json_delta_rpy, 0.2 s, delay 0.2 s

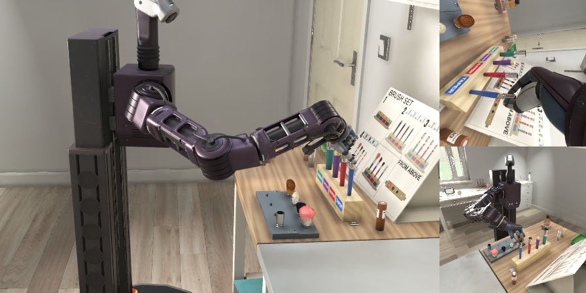R 615 -228 162, 64 10 -76, -8 100 6, 3, tips 13 27 104, 13 48 106, 5 37 56, -9 35 50, -18 34 45. Base. Camera 351 -1564 637, -5 95 -32, 100 6 1

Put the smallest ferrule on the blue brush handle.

{"arm": {"position": {"x": -0.2, "y": 0.0, "z": -2.2}, "grip": 0.01}}
